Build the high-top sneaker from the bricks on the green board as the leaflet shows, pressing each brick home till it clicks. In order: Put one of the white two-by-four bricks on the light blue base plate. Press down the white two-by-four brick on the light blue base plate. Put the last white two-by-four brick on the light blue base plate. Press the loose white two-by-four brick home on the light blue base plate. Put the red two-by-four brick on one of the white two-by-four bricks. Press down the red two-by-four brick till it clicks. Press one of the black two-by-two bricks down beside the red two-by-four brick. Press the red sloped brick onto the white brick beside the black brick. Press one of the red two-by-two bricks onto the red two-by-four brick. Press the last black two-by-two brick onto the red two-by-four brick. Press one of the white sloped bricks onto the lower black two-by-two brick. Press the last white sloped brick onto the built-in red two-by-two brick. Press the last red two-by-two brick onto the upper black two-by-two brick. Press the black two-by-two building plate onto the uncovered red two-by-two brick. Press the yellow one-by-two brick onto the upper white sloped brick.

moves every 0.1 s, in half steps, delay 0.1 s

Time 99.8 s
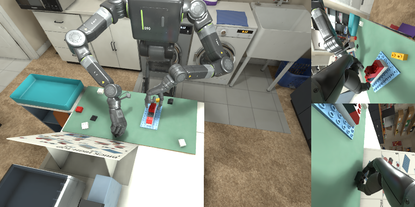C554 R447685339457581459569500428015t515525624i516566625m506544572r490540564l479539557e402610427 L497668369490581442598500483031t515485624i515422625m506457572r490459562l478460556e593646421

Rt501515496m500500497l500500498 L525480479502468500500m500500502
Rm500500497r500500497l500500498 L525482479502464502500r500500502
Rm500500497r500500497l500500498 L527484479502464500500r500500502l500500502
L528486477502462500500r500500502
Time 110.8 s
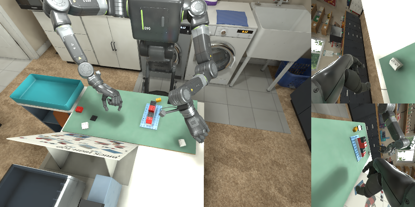C554 R438664362501581441600501503031t515515624i515578625m506544574r490540566l479539559e389575441 L550665327547587511477500597031t515485624i515422625m506457574r490459566l479461560e567641407

R393514471500484500500e468562514
R397516472500484500500e475572509
R402520473500484500500e486576503
R410522476500486498500e499580492 Le498498498
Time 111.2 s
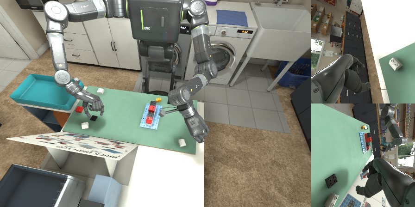C554 R416668355509581442599500516031t515515624i515578625m506544574r490540566l479539559e383589443 L550665328547587511477500597031t515485624i515422625m506457574r490459566l479461560e567642407

R427526481500490500500e508574486
R443528486500492500500
R466524490
R482520493
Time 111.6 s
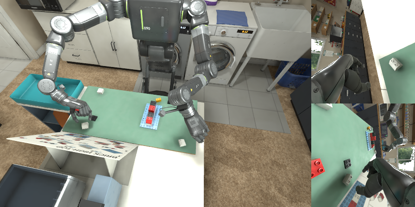C554 R403674352513581443598499522031t515515624i515578625m506544574r490540566l479539559e386602440 L550665327547587511477500597031t515485624i515422625m506457574r490459566l479461560e567641407

R493512497
R498506500
R500500502
hold
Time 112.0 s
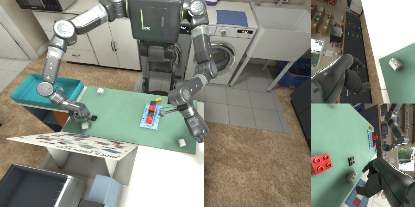C554 R402677352513581443598500522031t515515624i515578625m506544574r490540566l479539559e387604439 L550665328547587511477500597031t515485624i515422625m506457574r490459566l479461560e567641407

hold
R502498502
hold
R504498501
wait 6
R502508502498498500500t500502500i500499500
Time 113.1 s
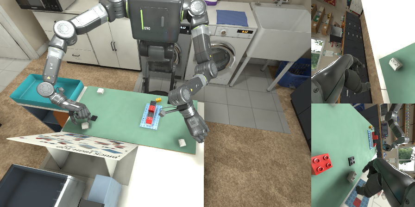C554 R402677351513581443598500522031t515515624i515578625m506544574r490540566l479539559e387604439 L550665327547587511477500597031t515485624i515422625m506457574r490459566l479461560e567641407

R502520500t501507500i501493500m500500499r500500499l500500499
R502530500500498500500t500502500i500499500m500500501r500499500l501500500
R502528502t501507499i501493499m500500499r500500499l500500499
R503524504t500499500i500502500m500500501r500500501l500500501
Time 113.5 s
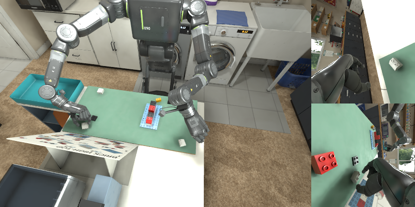C554 R402683351514581443597500523025t515519624i515574625m506544574r490540566l479539559e390609437 L550665327547587511477500597031t515485624i515422625m506457574r490459566l479461560e567641407

R502514502
R502506502
hold
hold
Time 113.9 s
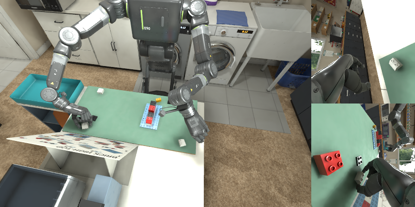C554 R402685351514581443597500523026t515518624i515576625m506544574r490540566l478539560e391611436 L550665327547587511477500597031t515485624i515422625m506457574r490459566l479461560e567641407

hold
hold
hold
R501496504
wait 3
Rt500505500i500496500
R502498502
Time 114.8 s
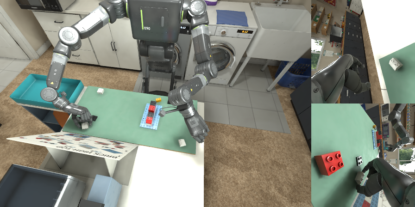C554 R402685351514581443597500523026t515519624i515575625m506544574r490540566l478539560e391611436 L550665327547587511477500597031t515485624i515422625m506457574r490459566l479461560e567641407

R502498502500500502500i500496500
Rt500503500i500496500
Rt500503500i500496500
Rt500503500i500496500
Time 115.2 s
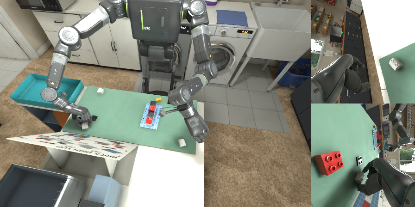C554 R402685351513581443597500523018t515524624i515570625m506544574r490540566l478539560e391610436 L550665327547587511477500597031t515485624i515422625m506457574r490459566l479461560e567641407

Rt500503500i500496500
Rt500501500i500498500
Rt500507498i500493498m500500498r500500498l501500498
Rt501513497i502487497m500500497r500500497
Rt501515496i502485496m500500497l501501497
Rt501515496i502485496m500500497r500500497l501501497
R505492503m500500497r500500497
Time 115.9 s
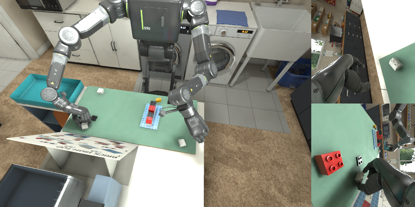C554 R402685351513581443597500523015t515526624i516567625m506544572r490540564l479539557e391610436 L550665327547587511477500597031t515485624i515422625m506457574r490459566l479461560e567641407

R511484504m500500497l500500498
R523476506500502500500m500500497r500500497l500500498
R540470507
R561468509500506500500m500500497r500501497l500501498
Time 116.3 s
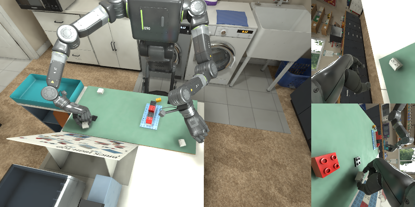C554 R405682352513581443598500522015t515526624i515567625m507544568r490540560l479540555e387606438 L550665327547587511477500597031t515485624i515422625m506457574r490459566l479461560e567641407

R577468512500510500500
R592468516500514500500m500500497r500501498l500501498
R601468516500516500500e496450503 Le497498496
R609470517500516498500m500501498r500501498l500501498e509450492
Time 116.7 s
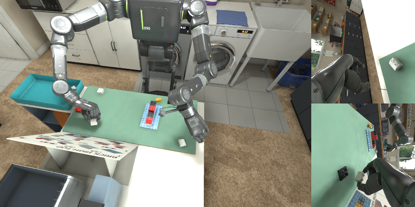C554 R422676354508581442599501514015t515526624i515567625m507544565r490541558l478541552e384596441 L550665328547587511477500597031t515485624i515422625m506457574r490459566l479461560e567641407

R611472516500516498500
R611476516500516500500
R611480516500516500500r499501499
R613478516498516500500
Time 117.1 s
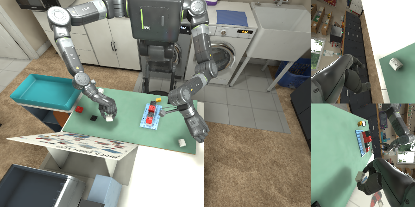C554 R444671357501581442600500502015t515526624i515567625m507545563r490542556l478542551e390585436 L550665327547587511477500597031t515485624i515422625m506457574r490459566l479461560e567641408

R611478516498516500500
R613480516500516500500
R613484516500518500500
R604486515500516500500
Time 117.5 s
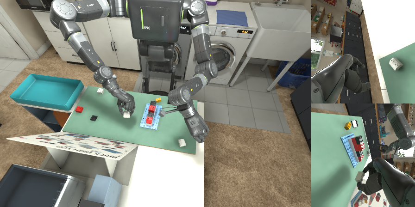C554 R468667359494581442599500490015t515526624i515567625m507545563r490542556l478542551e406575427 L550665327547587511477500597031t515485624i515422625m506457574r490459566l479461560e567641408

R596490515500514500500
R582492514498510500500e571492475
R565496510498508500500e546504483
R545500510e530514486
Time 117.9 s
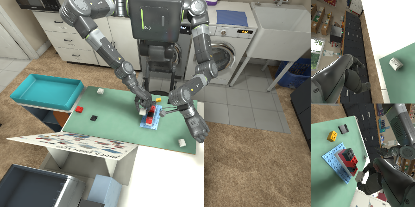C554 R487666362488581442598501480015t515526624i515567625m507545563r490542556l478542551e421572422 L550665327547587511477500597031t515485624i515422625m506457574r490459566l479461560e567642407

R530502507e517512491
R517502503e507516493
R507502503
hold
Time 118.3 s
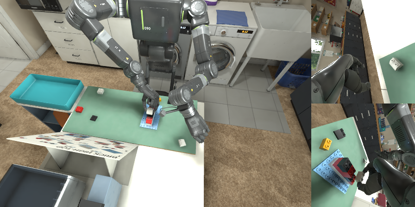C554 R493667363487581443598501479015t515526624i515567625m507545563r490542556l478542551e423574420 L550665327547587511477500597031t515485624i515422625m506457574r490459566l479461560e567641407

hold
hold
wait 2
R496500503
hold
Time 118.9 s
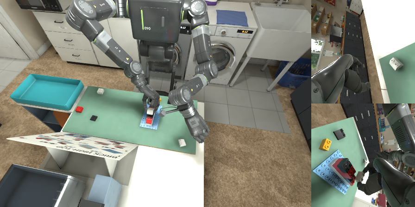C554 R492667363487581442598501479015t515526624i515567625m507545563r490542556l478542551e423574420 L550665327547587511477500597031t515485624i515422625m506457574r490459566l479461560e567641407

R498498502
hold
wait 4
R498506502502500498500
R496516503502498498500
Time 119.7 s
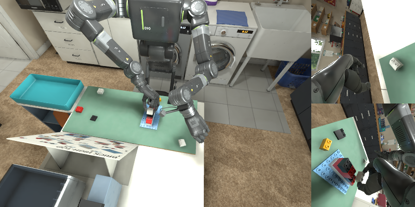C554 R492667363487581442598501479015t515526624i515567625m507545563r490542556l478542551e423575420 L550665327547587511477500597031t515485624i515422625m506457574r490459566l479461560e567641407

R496522503502498498500e479534498
R497520505e483534497
R499514504e487526498
R501508504e490518500
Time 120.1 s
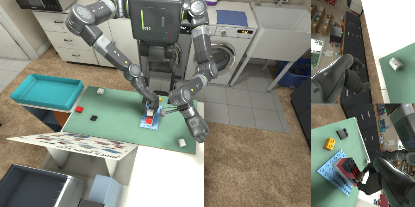C554 R492672363489582443598499480015t515526624i515567625m507545563r490542556l478542551e420581419 L550665327547587511477500597031t515485624i515422625m506457574r490459566l479461560e567641407

R501506504e492518499
R499502504e494516499
R498502502e496514499
Re492510501
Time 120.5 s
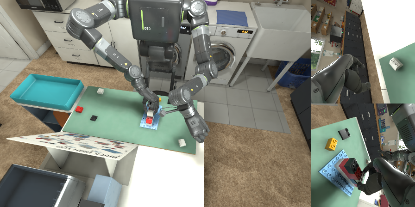C554 R492673363489582443598499480015t515526624i515568625m507545563r490542556l478542551e418584419 L550665327547587511477500597031t515485624i515422625m506457574r490459566l479461560e567641407

hold
hold
hold
hold
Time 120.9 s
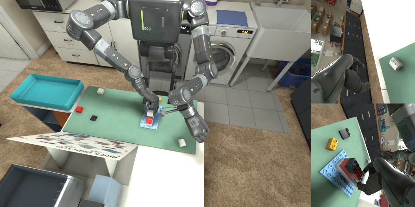C554 R492673363489582443598499480015t515526624i515568625m507545563r490542556l478542551e418585420 L550665327547587511477500597031t515485624i515422625m506457574r490459566l479461560e567642407

hold
R500500500
R500500498500498500500
hold
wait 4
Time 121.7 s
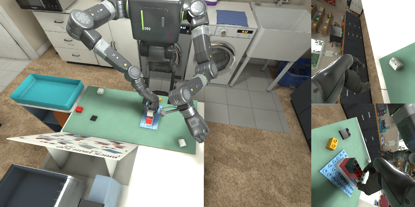C554 R492673363489582443598499481015t515526624i515567625m507545563r490542556l478542551e418585420 L550665328547587511477500597031t515485624i515422625m506457574r490459566l479461560e567642407

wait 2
R500500498
R501500496
hold
R499500496500498500500
R500500498
hold
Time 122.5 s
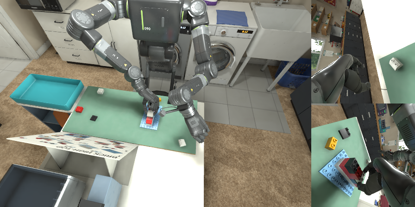C554 R492673362490582443598500482015t515526624i515567625m507545563r490542556l478542551e418584419 L550665328547587511477500597031t515485624i515422625m506457574r490459566l479461560e567642407

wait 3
R500504500t501522494i504479493
R500508500t501524493i504476492
R498514500500500498500
R498518502499500496500
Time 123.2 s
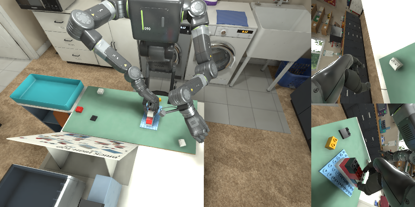C554 R493674362490582443598499482015t515526624i516567625m507545563r490542556l478542551e418586419 L550665328547587511477500597031t515485624i515422625m506457574r490459566l479461560e567642407

R498520502499500496500m500500499r500501500
R498520500501500496500
Rt504524492
hold
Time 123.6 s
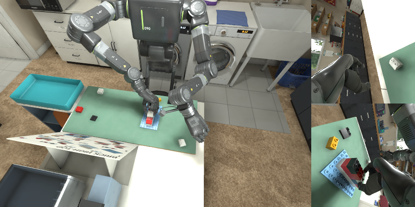C554 R493675363492581442598496481014t513527624i515567625m507545562r490543556l478542551e416589420 L550665328547587511477500597031t515485624i515422625m506457574r490459566l479461560e567642407

R500516498503498506500e508504497
R500516500504498509500
R500516500501500508500
hold
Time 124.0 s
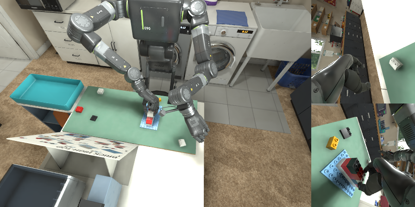C554 R493675362489581443598500482014t513526623i515567625m507545562r490543556l478542551e418587419 L550665328547587511477500597031t515485624i515422625m506457574r490459566l479461560e567641407

R498514500502500502500
hold
hold
R498508498t503519495i503482495 L494500499
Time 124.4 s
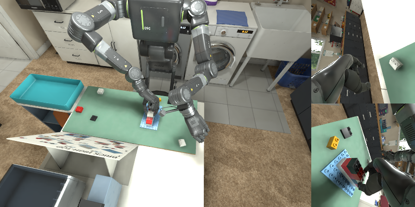C554 R493675362489581443598501481014t513526623i515567625m507545562r490543556l478542551e418587419 L550665328547587511477500597031t515485624i515422625m506457574r490459566l479461560e567642407

R498502498t501506499i501494499e498502500 L486504499
Rt500499500i500501500e498502500 L471510497
Ri500501500 L460514495
R498500500t500498500i500502500 L450518495
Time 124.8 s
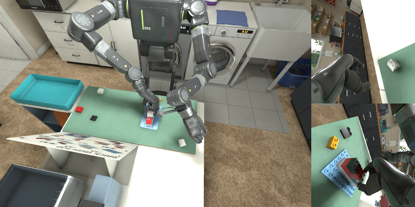C554 R493675362488582444598501481017t514525624i515568625m507545562r490543556l478542551e418587419 L546667327547587512477500597031t515485624i515422625m506457574r490459566l479461560e563641406

R500494502t500498500i500502500e496504501 L445522498
R499486504t500494500i500505500m500500502r500499501l500499501e492498503 L447526500
R497480505t501492500i500508500m500499506r500500503 L457526498
R489470504500502500500m500498507r500499505l501498505 L469524499
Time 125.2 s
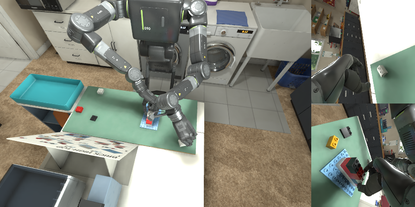C554 R492674362488582444598501481023t514521624i515572625m507545563r490543556l478541551e417586420 L535672326547587512477500597031t515485624i515422625m506457574r490459566l479461560e554641406

R480458504500506500500m500499507r500497505l501499504 L482518499
R465458506500516500500i500502500m500500506r500498506l501498504 L492512501
R449462509500524500500t500499501r500500503l501498503 L498506502
R435470510500530500500m500500503r500501503l501499503
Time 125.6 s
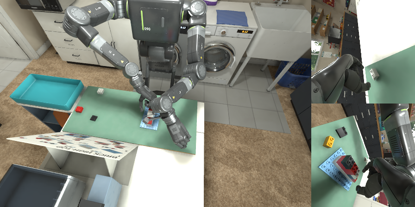C554 R487666363484582445596501474030t514516624i515578625m507543572r490540563l479539556e412580423 L532676325547587511477500597031t515485624i515422625m506457574r490459566l479461560e551642406

R427478511500534500500r500500502
R421484512500536500500e460496524
R417488513498538500500t501500500l500501501e458496526
R417494511498538502500
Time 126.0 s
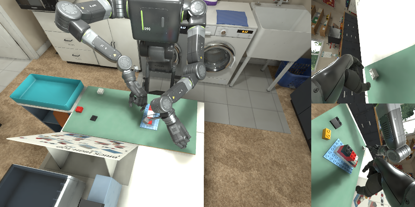C554 R470662365471582450587501451031t514515625i515578625m507543574r490541565l479538558e402578429 L532676325547587511477500597031t515485624i515422625m506457574r490459566l479461560e551641406

R417500513500538502500r500500501e456518526
R417502511500540500500e450528529
R417504511500538500500
R417506511500538502500
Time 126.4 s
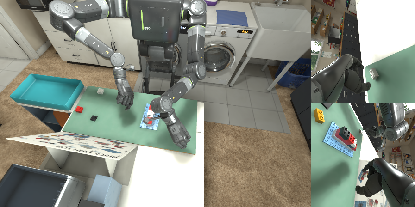C554 R452662368459582460570500428031t515515625i515578625m507543574r490541566l479539559e392583435 L532676325547587511477500597031t515485624i515422625m506457574r490459566l479461560e551641406

R417506511500538502500 L500498502
R421508510500538500500
R419510511498538500500e470530526
R419512511498538502500e474530523
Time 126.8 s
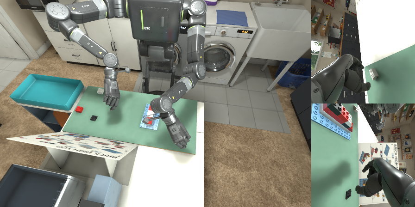C554 R434664370449582473548500412031t515515625i515578625m507543574r490541566l479539559e386587441 L532676325547587511477500597031t515485624i515422625m506457574r490459566l479461560e551641406

R417512511500538502500
R418512509500538502500
R416516509500538502500
R419516511500538500500e488512514
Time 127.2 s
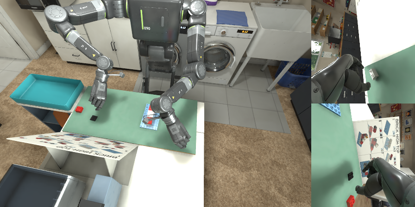C554 R416668373443581488522501402031t515515625i515578625m507543574r490541566l479539559e381591445 L531676325547587511477500597031t515485624i515422625m506457574r490459566l479461560e551641406

R419516511498538500500e490510512
R424516508498536502500e492510510
R430516507500532502500e493512507
R441520509500526502500e493514507
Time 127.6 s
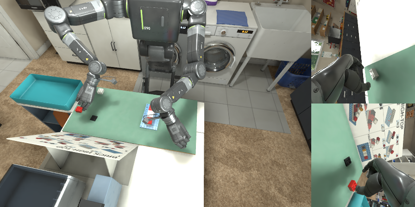C554 R399672375442581503495500400031t515515625i515578625m507543574r490541566l479539559e379593448 L531676325547587511477500597031t515485624i515422625m506457574r490459566l479461560e551642406

R448514507498520500500e493510507
R463514507500512500500e495508507
R474512505e497506505
R489508504
